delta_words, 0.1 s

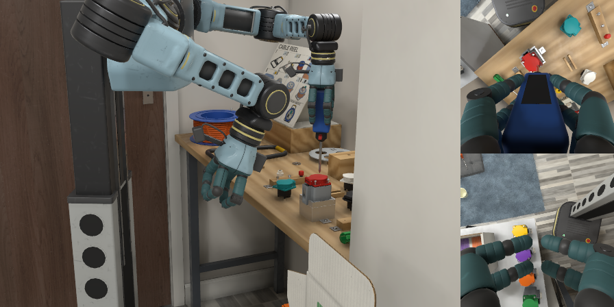R -36 379 980, -43 90 -8, -17 0 98, 9, tips 19 -13 109, 19 12 109, -19 13 109, -19 -13 109. L 227 312 1422, 0 100 0, 26 0 97, 33, tips 19 24 130, 19 -25 130, -19 -26 131, -19 26 131. Base. Camera 575, 0 28 96, 100 1 0

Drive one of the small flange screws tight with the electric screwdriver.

R right 0t500500500i500500500m500500500r500500500 L right 6 up 1 away 6 tipnear 1 close 15t499476491i500537481m500539480r500461481 B500500500
